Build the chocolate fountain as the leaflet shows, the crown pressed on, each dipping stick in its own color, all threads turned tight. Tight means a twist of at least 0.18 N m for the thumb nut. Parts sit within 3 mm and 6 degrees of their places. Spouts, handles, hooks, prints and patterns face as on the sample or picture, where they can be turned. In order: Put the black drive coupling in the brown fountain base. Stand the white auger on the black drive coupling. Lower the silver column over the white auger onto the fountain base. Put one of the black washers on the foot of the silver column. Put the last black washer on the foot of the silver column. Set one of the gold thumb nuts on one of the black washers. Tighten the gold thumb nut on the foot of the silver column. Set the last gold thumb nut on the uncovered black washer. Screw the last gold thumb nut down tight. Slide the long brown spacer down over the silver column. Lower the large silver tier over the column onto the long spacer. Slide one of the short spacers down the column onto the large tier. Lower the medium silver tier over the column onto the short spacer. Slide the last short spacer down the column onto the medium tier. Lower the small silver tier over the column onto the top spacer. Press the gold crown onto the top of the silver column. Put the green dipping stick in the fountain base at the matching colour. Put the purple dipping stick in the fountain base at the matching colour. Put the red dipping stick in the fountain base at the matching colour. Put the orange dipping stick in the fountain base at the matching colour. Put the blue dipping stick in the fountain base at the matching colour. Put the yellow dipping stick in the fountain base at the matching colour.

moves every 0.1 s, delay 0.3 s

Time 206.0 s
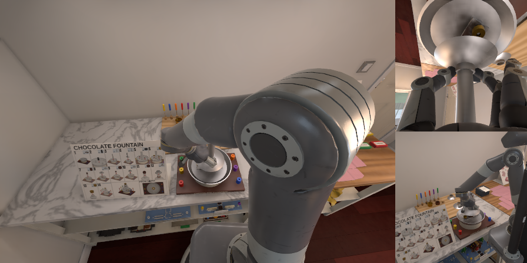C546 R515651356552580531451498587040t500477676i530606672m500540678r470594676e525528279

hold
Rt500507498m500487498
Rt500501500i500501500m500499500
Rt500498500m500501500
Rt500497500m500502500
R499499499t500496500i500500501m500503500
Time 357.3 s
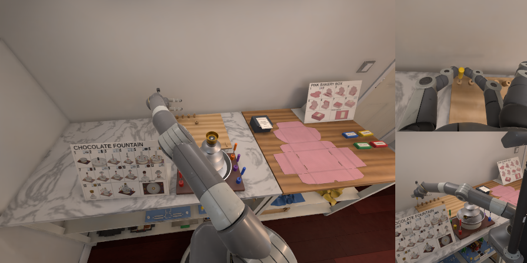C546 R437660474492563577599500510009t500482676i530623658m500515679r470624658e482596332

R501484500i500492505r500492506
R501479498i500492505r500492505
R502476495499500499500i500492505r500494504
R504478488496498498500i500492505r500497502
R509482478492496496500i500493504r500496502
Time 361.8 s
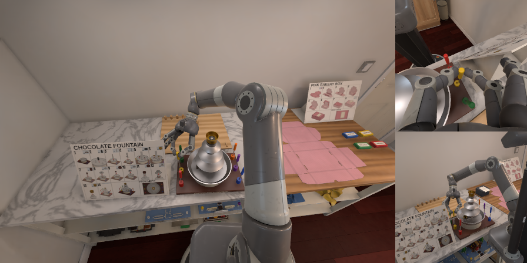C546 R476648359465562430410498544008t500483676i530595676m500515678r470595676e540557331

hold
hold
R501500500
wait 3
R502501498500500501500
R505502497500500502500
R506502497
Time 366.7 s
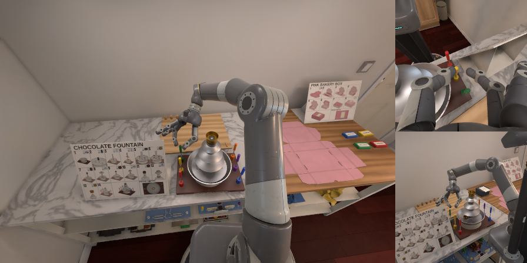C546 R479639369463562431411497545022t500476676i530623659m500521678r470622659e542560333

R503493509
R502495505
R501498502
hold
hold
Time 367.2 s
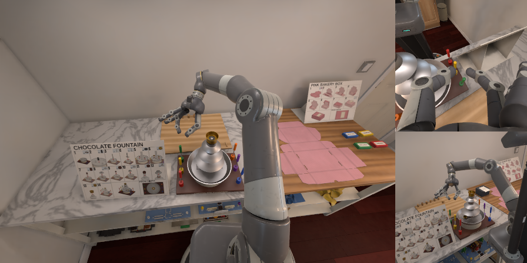C546 R482629379463562431411496544022t500476676i530624657m500521678r470625657e542565337

hold
hold
hold
hold
hold
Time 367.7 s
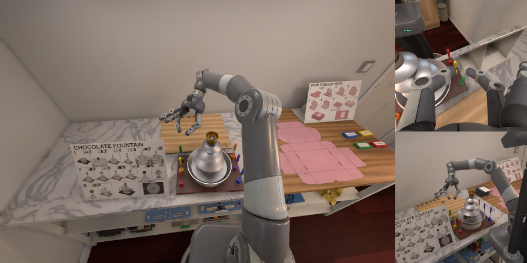C546 R483629379463562430410497544022t500476676i530624657m500521678r470625657e542566337

hold
hold
hold
hold
hold
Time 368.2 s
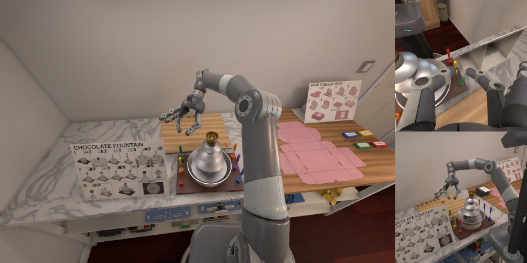C546 R483629379463562430410497544022t500476676i530624657m500521678r470625657e542566337

done
